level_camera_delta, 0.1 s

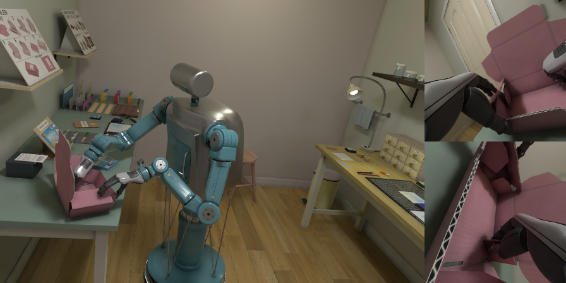R -494 744 1241, -54 84 -3, 0 -3 -100, 0, tips 12 43 124, 20 54 126, 3 54 124. L -301 694 1139, -57 80 -18, 48 50 72, 76, tips 14 -1 126, 20 -93 126, 4 -92 125. Base. Camera 1570, 5 34 94, 99 -16 0

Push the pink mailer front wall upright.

R499512501502500498500t508536480i499475487m501488495 L495501498496499504488t501491500i500505500m500503500
